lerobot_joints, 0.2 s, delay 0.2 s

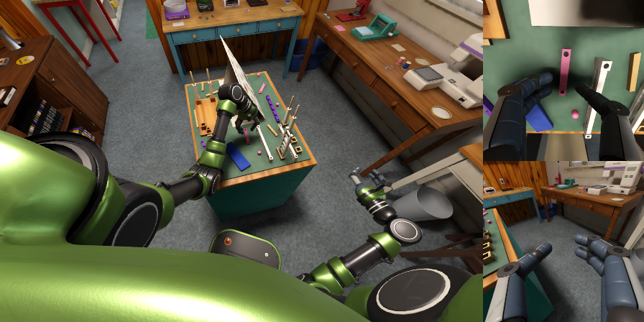R joints 42 -13 123 74 -84 31, 515 -362 134, 96 -8 -27, -8 -100 2, 34, tips 0 -26 145, 12 25 146, -12 25 146. L joints 0 26 92 35 -96 128, 634 158 73, 0 0 -100, 46 -89 0, 34, tips 0 26 146, 12 -25 147, -12 -25 147. Torso joints 527. Base. Camera 96 19 735, 47 15 -87, 30 -96 0
{"right_j1.pos": 42.2, "right_j2.pos": -13.0, "right_j3.pos": 123.0, "right_j4.pos": 74.2, "right_j5.pos": -83.7, "right_j6.pos": 31.3, "right_grip.pos": 27, "right_thumb_x.pos": 0.0, "right_thumb_y.pos": -26.2, "right_thumb_z.pos": 145.2, "right_index_x.pos": 11.5, "right_index_y.pos": 24.7, "right_index_z.pos": 146.5, "right_middle_x.pos": -11.5, "right_middle_y.pos": 24.7, "right_middle_z.pos": 146.5, "left_j1.pos": 0.0, "left_j2.pos": 26.4, "left_j3.pos": 91.8, "left_j4.pos": 34.9, "left_j5.pos": -95.8, "left_j6.pos": 128.4, "left_grip.pos": 27, "left_thumb_x.pos": 0.0, "left_thumb_y.pos": 26.4, "left_thumb_z.pos": 145.7, "left_index_x.pos": 11.5, "left_index_y.pos": -24.8, "left_index_z.pos": 147.2, "left_middle_x.pos": -11.5, "left_middle_y.pos": -24.9, "left_middle_z.pos": 147.0, "t1.pos": 526.6, "forward.pos": 0.0, "left.pos": 0.0, "turn_left.pos": 0.0}

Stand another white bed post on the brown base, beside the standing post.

{"right_j1.pos": 42.2, "right_j2.pos": -13.0, "right_j3.pos": 123.0, "right_j4.pos": 74.2, "right_j5.pos": -83.7, "right_j6.pos": 31.3, "right_grip.pos": 27, "right_thumb_x.pos": 0.0, "right_thumb_y.pos": -25.7, "right_thumb_z.pos": 145.2, "right_index_x.pos": 11.5, "right_index_y.pos": 24.7, "right_index_z.pos": 146.7, "right_middle_x.pos": -11.5, "right_middle_y.pos": 24.7, "right_middle_z.pos": 146.7, "left_j1.pos": -0.1, "left_j2.pos": 25.5, "left_j3.pos": 90.9, "left_j4.pos": 34.8, "left_j5.pos": -94.3, "left_j6.pos": 127.5, "left_grip.pos": 21, "left_thumb_x.pos": 0.0, "left_thumb_y.pos": 21.9, "left_thumb_z.pos": 145.2, "left_index_x.pos": 11.5, "left_index_y.pos": -20.8, "left_index_z.pos": 146.7, "left_middle_x.pos": -11.5, "left_middle_y.pos": -21.4, "left_middle_z.pos": 146.5, "t1.pos": 526.5, "forward.pos": 0.0, "left.pos": 0.2, "turn_left.pos": 0.0}
